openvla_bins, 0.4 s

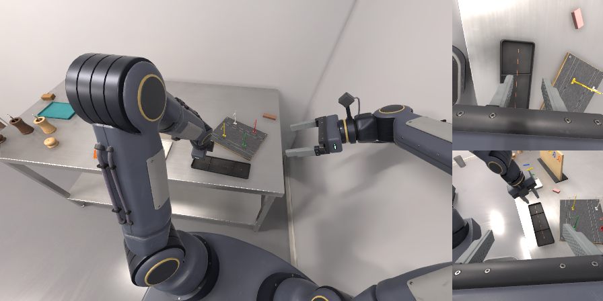R 200 -34 542, -82 13 55, 34 -67 66, 110. L -95 5 763, -5 29 96, 22 -93 29, 45. Camera 716, 0 -61 -79

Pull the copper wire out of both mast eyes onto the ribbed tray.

done
